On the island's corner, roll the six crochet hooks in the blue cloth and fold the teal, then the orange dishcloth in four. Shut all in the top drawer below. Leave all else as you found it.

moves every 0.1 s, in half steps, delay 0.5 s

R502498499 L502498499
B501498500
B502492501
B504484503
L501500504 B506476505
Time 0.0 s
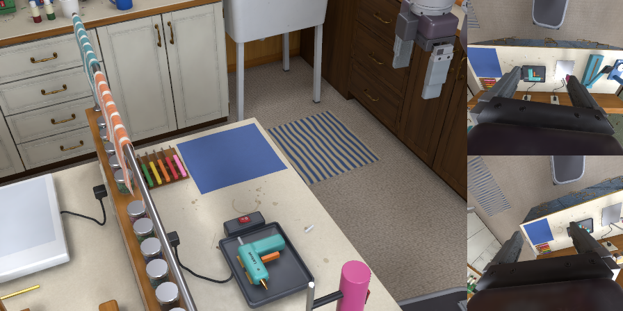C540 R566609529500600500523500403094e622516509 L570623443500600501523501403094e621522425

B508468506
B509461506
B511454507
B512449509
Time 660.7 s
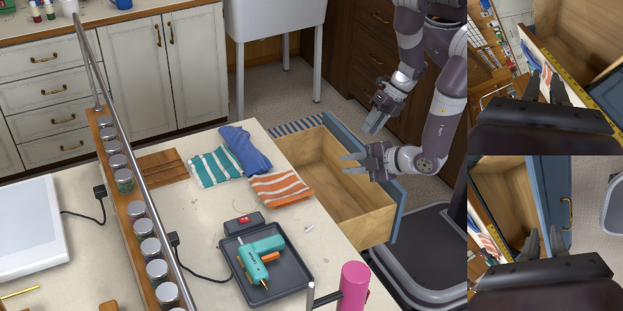C540 R589747565450584480578554532024e604632563 L558727506427548549508577437024e615632484

R477480490496500508500 L489500499479504509500
R477480490496500508503 L492498499479504509500
R476482489498502507500 L492498499479502509500
R474484487498502507504 L492500499479502512500
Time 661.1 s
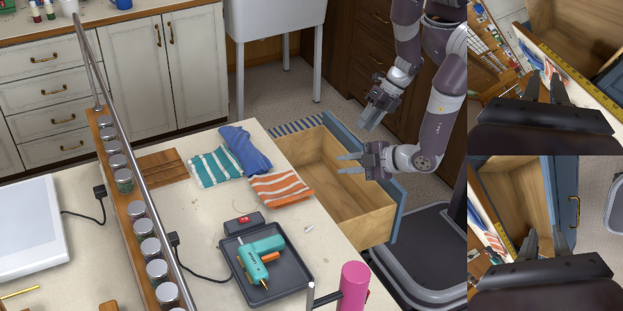C540 R585742564448583479577556531030e603628565 L555727506424548543500567426024e614632486

R473486486496500508500 L492500499479504512500
R473486486496500508500 L492500499479504509500
R480490488 L494500499485502507500
R491494495500500503500 L498498501493500503500
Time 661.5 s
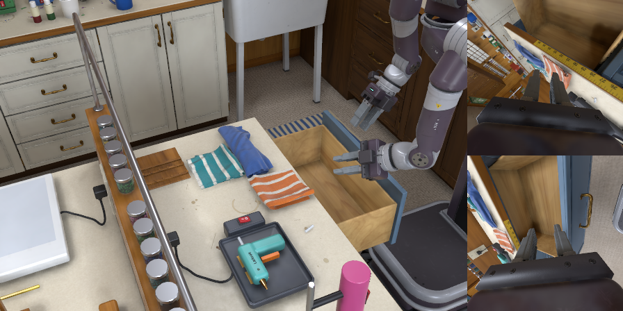C540 R580738561444580477574560530036e602625566 L553727505422549538494554416024e614632489

hold
hold
R503498500500500500503 L501498502498500501504
R493496495500500503500 L499500498491502502500
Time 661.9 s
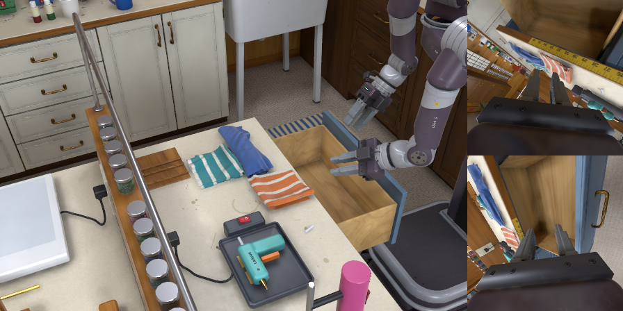C540 R574736558440577476571564528040e602624566 L551728505419549533488541410024e614633491

R484494490498500504500 L496500498483504504503
R482492487497500505500 L494500499478504505500
R482492487497500505506 L494500499477504506503
R480492485497500505500 L496500498478504508500
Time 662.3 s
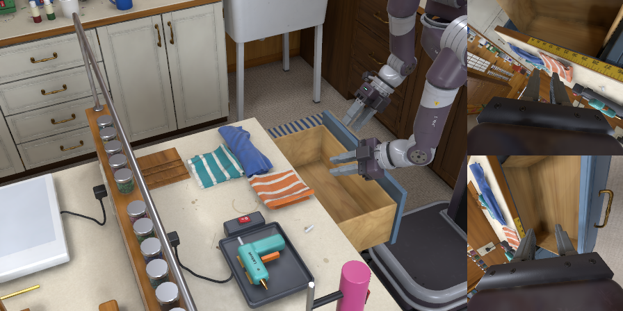C540 R574736558440576476571564529043e602624566 L551727505419549532488540409028e613633492

R480492485499500506503 L496500498478504508503
R482494487499500506500 L496500498478504505500
R483496485497498505503 L496500498478504505503
R483496485497500505500 L496500498477504506500
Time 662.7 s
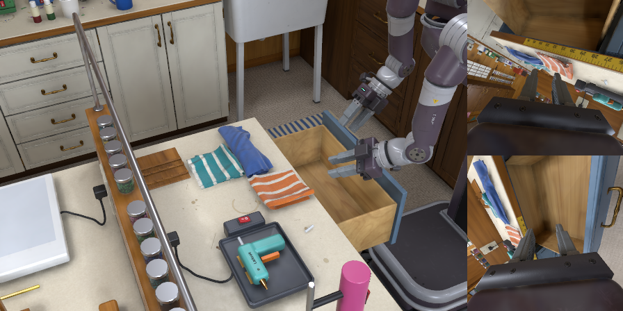C540 R570735555438574475569567527049e601624566 L549728504418550527484526405034e613632494

R482496484498500504503 L499500498477504506504
R482496484498500504500 L499500498478504505500
R483496485499500506503 L499500498477506503504
R483496485499500506500 L499502498477506500500
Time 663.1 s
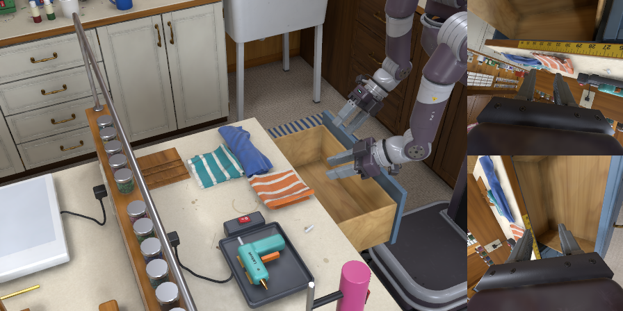C540 R565734552435571473566570527055e601624565 L548728504416551521481509402040e613632496

R485498484498500504503 L500502497477504500504
R483498483497500505500 L500500497477504503500
R483496483497500505503 L499500498477504503504
R485496484498500504500 L500500500478504502500
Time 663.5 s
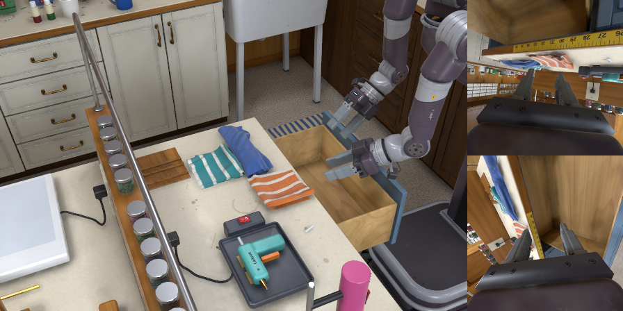C540 R561733548432568473563573526061e600625564 L548729503415551516477491403048e613633498

R485498484498500504503 L500500500477504500504
R485498484498500504500 L500500497477504500500
R485496484498500504500 L500500497478504502503
R486496486498500504500 L502500499477506500500
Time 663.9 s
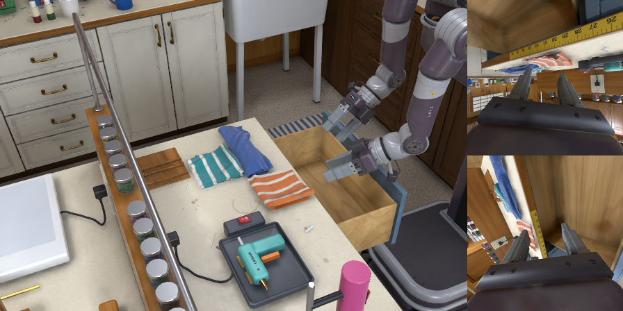C540 R557733544430565472561576524067e600627563 L547729503415552510474475407056e613633500

R486498486498500504505 L502502499476506499503
R486498486 L503502497478504498500
R486498486500500503503 L504502499478504498503
R487498484500500503500 L504500499478506498500
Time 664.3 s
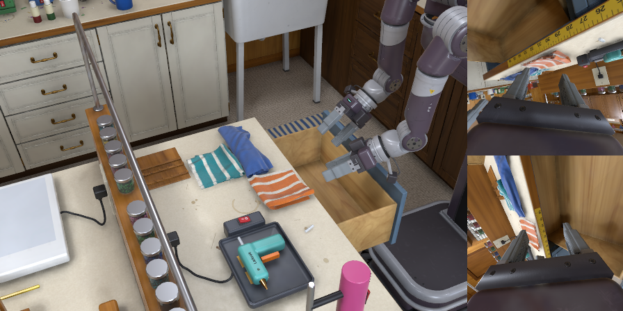C540 R554733541428563471559577523070e600628562 L547730502415553504471460413063e613633503

R487500484500500503503 L504500499478506498503
R489498486498500504500 L504502499478504498500
R488498489498500504503 L504502499478504498503
R488498489 L504500499478506498500
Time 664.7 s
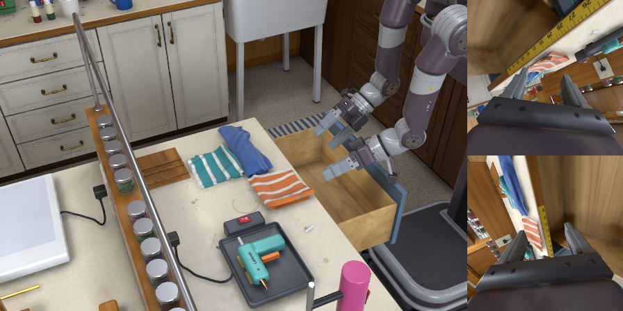C540 R550733537427561470557579523078e599629561 L547731502416554498467446423069e612632505

R490500490498498501500 L506500498478506498500
R491498489 L506500498479504496500
R491498489498498501500 L506502498478504495504
R492498491497496500500 L506502498478506495500
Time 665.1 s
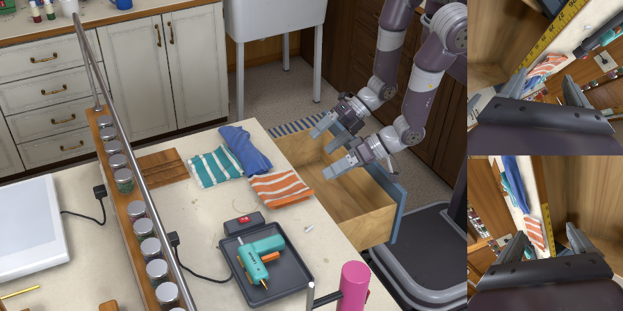C540 R547733534425559470555581522084e599631560 L548731501417555492463434434075e612633508

R491498492497496500500 L507502499479506493500
R491498492 L508500501479506493500
R492500493497498500500 L507500499479506493504
R494498492496496501500 L509502498479506493500
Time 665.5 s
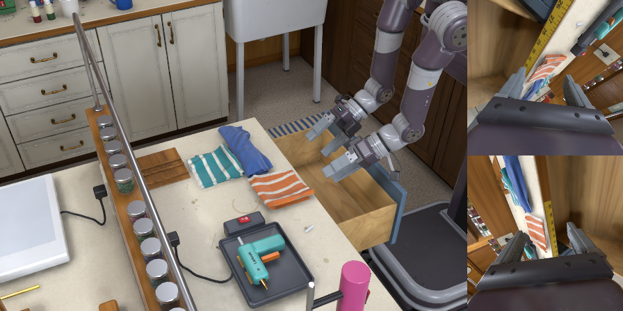C540 R545733532425558469554581522084e598632559 L549732501418556486458426447079e612633510

R494498492 L510502500477506493500
R495498494498496501500 L510500500477506493500
R495498497 L509500498479504493500
R496498498497498500500 L507500499
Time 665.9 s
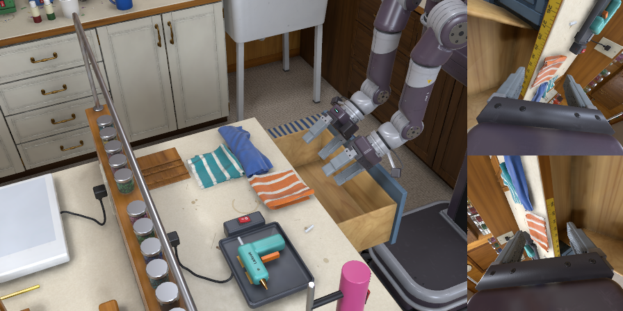C540 R543733530426558466554581522084e597633560 L550732500420557481452421462083e612632512

L503500500497500500500
R503498500500500500500
hold
hold
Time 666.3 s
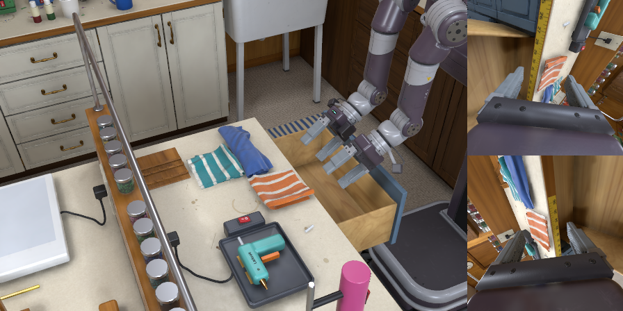C540 R541733528427557463553582522084e596633560 L552733500422558476447419475083e612632514

hold
hold
hold
L503498500
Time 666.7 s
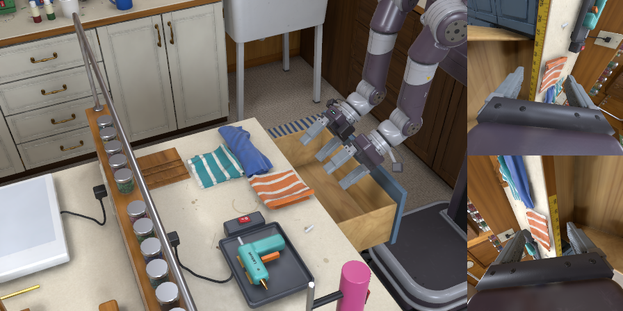C540 R541733528427557463553582522084e595634561 L552733500423558474447418478083e611633515

R502498499
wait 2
R501498502
R500500500 L498500501
R492508496 L490508500
R484518490 L479518499
R481524489 L475522497499502498500
R481522489502500499500 L475520497
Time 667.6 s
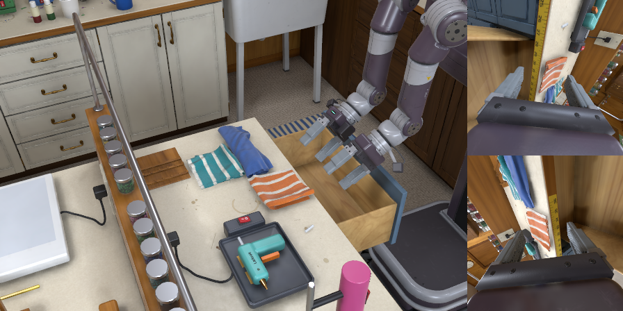C540 R541733528427557463553582522084e596634561 L552733500423558474447418478083e611633515

R484518490 L479516499
R487516490 L482516499
R488514492499500498500 L482514499
R488514492 L482512499502500499500
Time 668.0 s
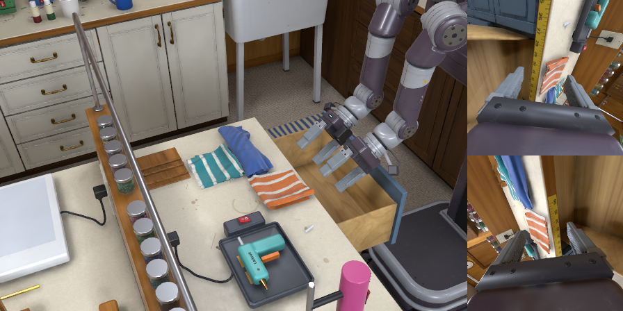C540 R538737526427557463553582522084e594638560 L548737500423558474446419479083e610637515

R490510490 L484510500
R490508490502500499500 L487510500
R494508492 L487506500500500500500
R494506492 L490506500
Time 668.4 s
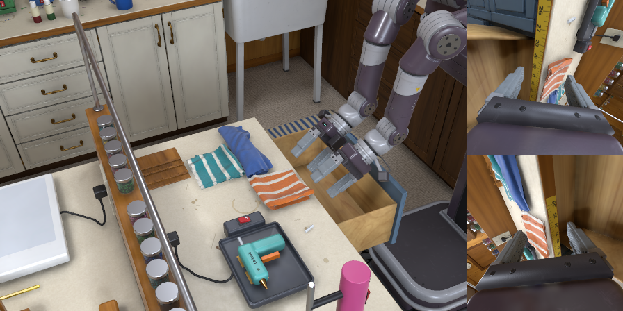C540 R534741523428558463554581522084e592642559 L543741499423558475446419479083e608641514

R494504492 L490504500
R494504492499500498500 L490506500500500497500
R495506494 L493506501
R495506497502500499500 L494504499
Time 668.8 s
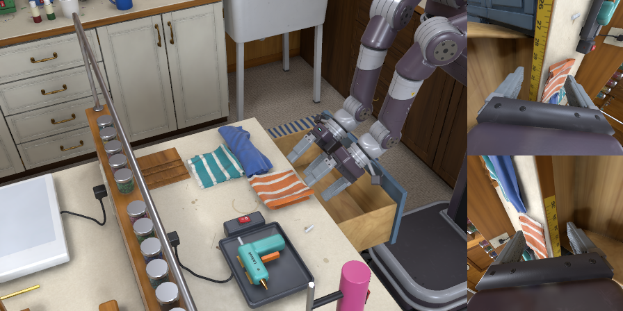C540 R532744522428559463555581522084e592645559 L540743499423559475445419478083e607644514

R496506498 L497506500
R499506498 L497506500
R500506500 L497506500
R500506500 L499508498
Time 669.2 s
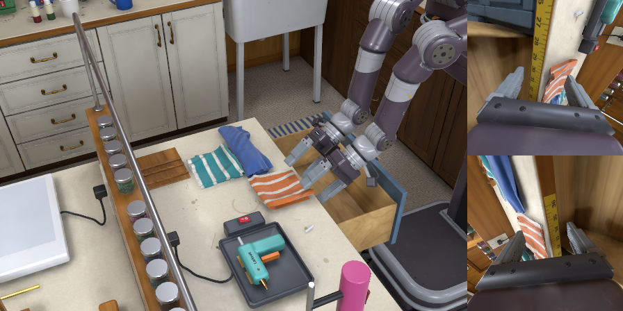C540 R530746520429559463555580522084e591647558 L537745499424560475444420478083e607646514

R497506500 L499508498
R497506500 L497506500
R500508500 L497506500
R500508500 L500508500
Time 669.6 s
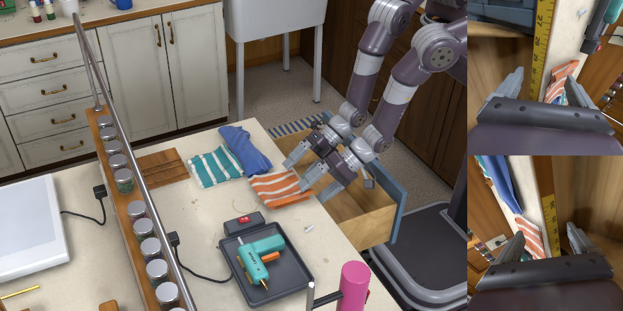C540 R529747519429560464556580523084e591649558 L536747499424560475444420478083e606648514

R500506500 L502508499
R501506502 L500506500
R503504500
hold
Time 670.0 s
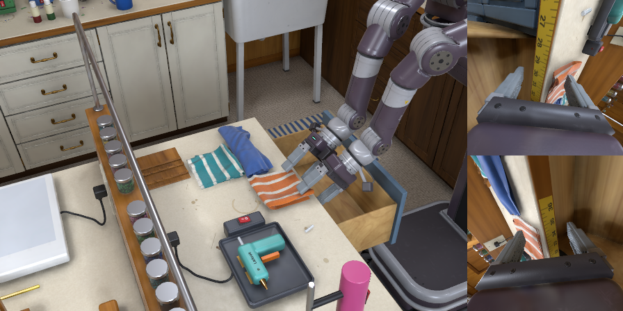C540 R528749519429560464556580523084e590651558 L535749499424560475444420478083e606650514

L503498500
hold
hold
hold
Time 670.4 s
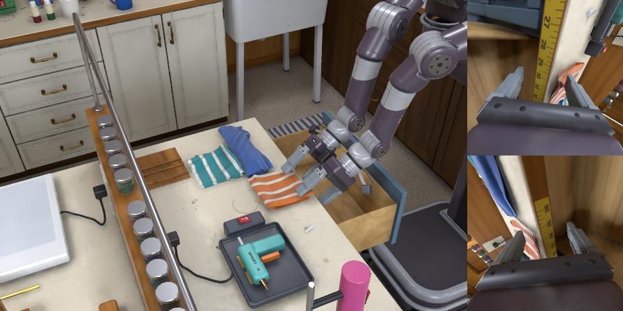C540 R528751519429560464556580523084e590653558 L535751498424560475444420478083e606652514

hold
hold
L502498499
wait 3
R501498502
hold
R501500502
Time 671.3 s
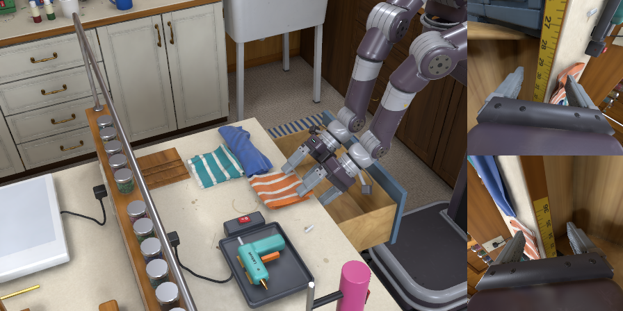C540 R528751519429560464556580523084e590653558 L535751498424560475444420478083e606652514

R501502502 L503500500
hold
R503502500
hold
R503500500 L501498502
R500500500
R500502500 L501500502
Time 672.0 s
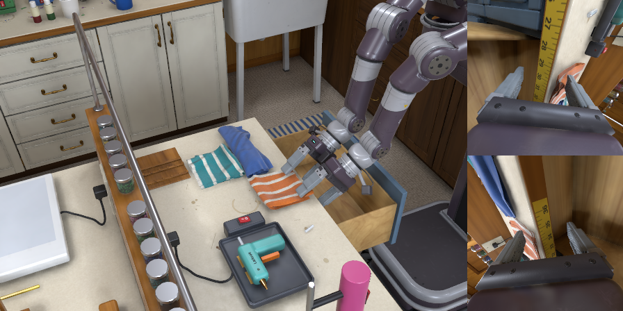C540 R528752519429560464556580523084e590654558 L535751498424560475444420478083e606653514

R501502502
hold
R503500500
R504502502 L504498502
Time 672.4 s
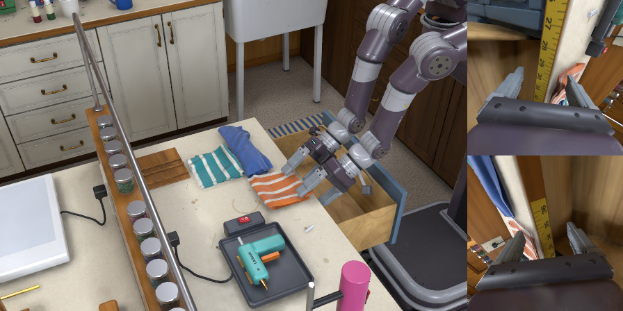C540 R528752519429560464556580523084e590654558 L535751498424560475444420478083e606653514

R507502502 L507500502
R508502504 L510500502
R509500505 L508498504
R509500505 L508498504
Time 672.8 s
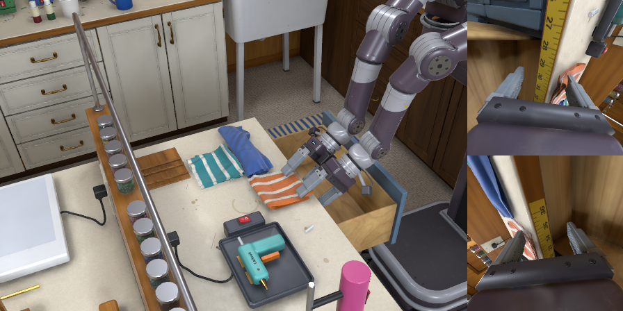C540 R528753519429560464556580523084e590655558 L535751498424560475444420478083e606653514

R508500504 L507498502
R508502504 L507498502
R510500502 L508500504
R510500502 L509500505
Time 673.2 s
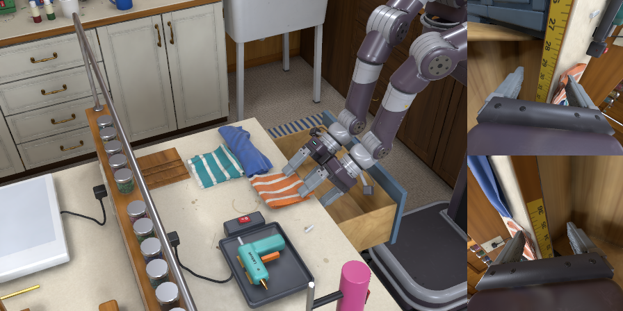C540 R529753519428560464555580523085e591655558 L536751499424560475444420478083e606653514

R508502504 L508500504
R508502504 L508498504
R508500504 L508498504
R507500505
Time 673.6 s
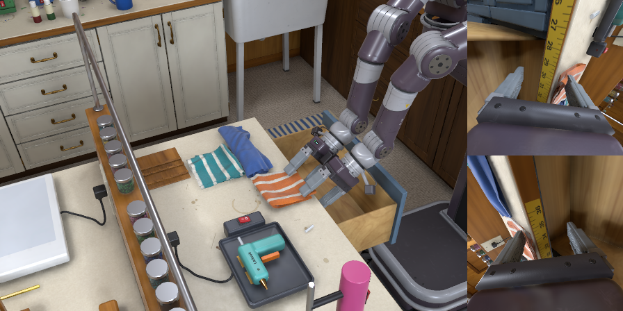C540 R531753520428560463555580523085e591654558 L537751499424560475444420478083e606652514

hold
hold
hold
L503498500
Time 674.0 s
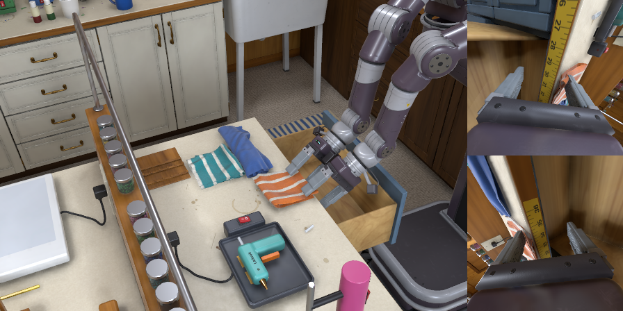C540 R532753520428560463555580523085e592654558 L539752500424560475444420478083e607652515

R505500503 L506498501
R508500504 L507500502
R508500504 L508500504
R508500504 L508498504
R508500504 L508498504
R508500504 L508500504
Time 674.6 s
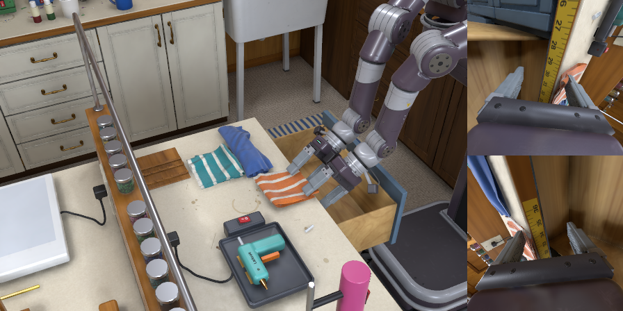C540 R532753520428560463555580523085e592654558 L539752500424560475444420478083e607652515

R508500504 L508500504
R508502504 L508500504
R508502504 L508500504
R508500504 L507498502
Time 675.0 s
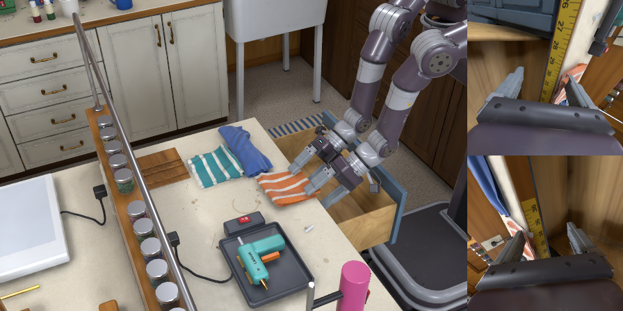C540 R533753521429560463555580523085e592653558 L540752500424560475444420478083e607652515

R509500505 L507498502
R508500504 L507498502
R508500504 L507500502
R507500502 L507500502
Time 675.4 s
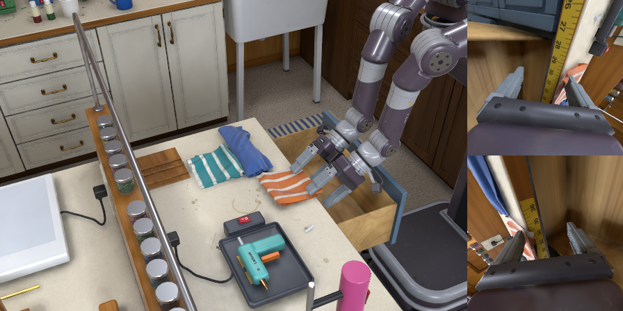C540 R535753521428560463555580523085e592653557 L542752501424560475444420478083e607652516

hold
hold
hold
R503494500498500501500 L501494502500500503500
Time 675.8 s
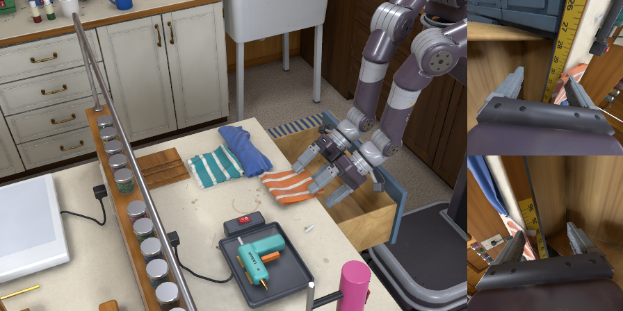C540 R536753522428560464555580523085e593653557 L543752502424560475444420478083e607652516

R503490500 L501488502
R503486500500500503500 L500486500498500504500
R503486500498500504493 L500486500498500504494
R500486500498500504500 L500488500498500504500
R497486500497500505493 L500488500499500506493
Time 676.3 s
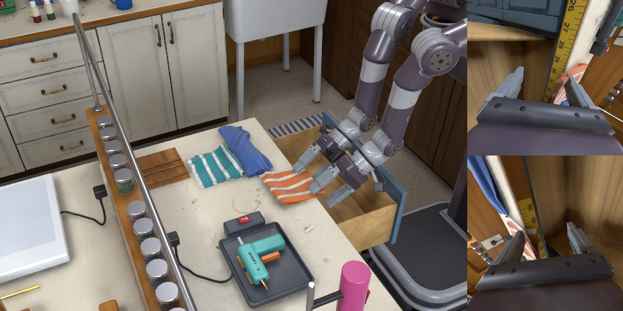C540 R536753522428559463555580522085e593653557 L544752502424560475444420478083e607652516

R497486500497500505500 L499488498498500507500
R496486498498500507493 L497488500497500505493
R496488498499500506500 L497488500497500505500
R499490498498500504493 L497488500498500507493
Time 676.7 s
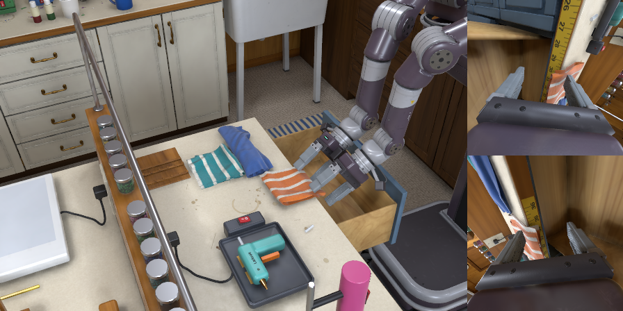C540 R537751522427558463554581522077e593652557 L544750502422558474446418479077e608650517

R497490500497500505500 L497490500
R497490500498500507494 L497490500498500504495
R497492500 L496490498498500504500
R499492498498500504495 L499492498498500504494
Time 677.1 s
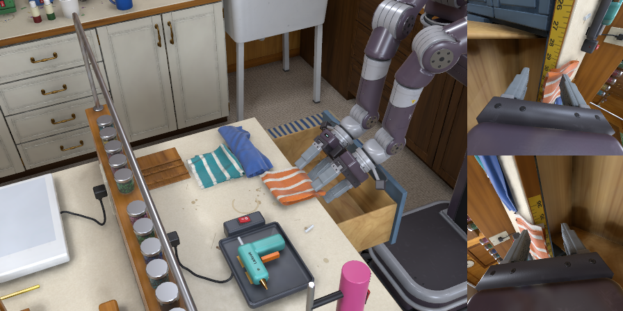C540 R536748522425554462550584520063e594651557 L543748502420554473450416480063e608650517

R497492497 L499494498
R499494498498500501494 L499494498500500503495
R497492500500500503500 L497492500
R497494500500500503495 L497494500500500503494
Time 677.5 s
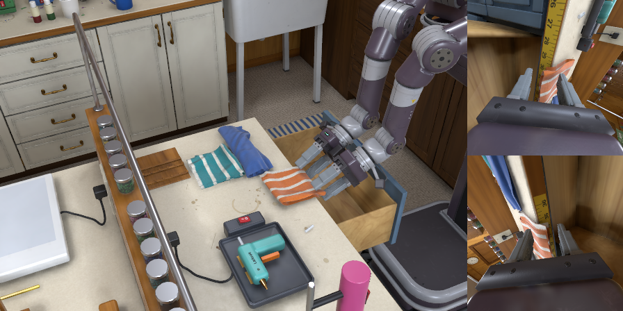C540 R535746522423550461547586519050e594651557 L542746501418551473453414481051e608650517

R497494500 L497494500
R497496500498500501500 L499496498498500501500
R500496500 L500496500498500501500
hold
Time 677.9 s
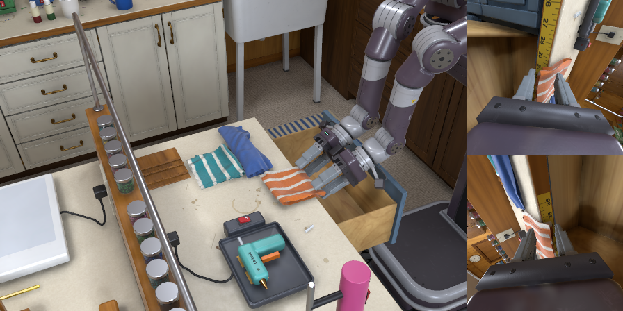C540 R534745521422549460545587518039e594651557 L541745501417549472455413482040e608650517

hold
hold
hold
R504498502499502506507 L504498502498500504508
